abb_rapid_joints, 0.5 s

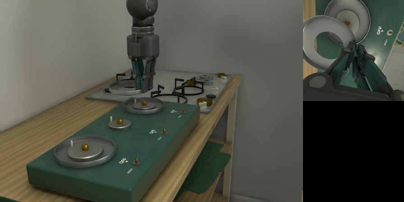R joints 134 0 23 107 -31 -33 -25, 688 -27 156, 0 -1 -100, -93 37 0, 7. Torso joints 715. Camera 545 884 417, 13 -94 -32, -99 -13 -1
MoveAbsJ [133.6,-0.3,22.7,107.4,-31.4,-32.6,-24.7], vmax, fine, tool0;
g_MoveTo 7.4;
Set_torso [714.8];

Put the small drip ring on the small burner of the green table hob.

MoveAbsJ [130.1,-5.3,28.9,102.1,-33.4,-35.0,-29.2], vmax, fine, tool0;
g_MoveTo 5.9;
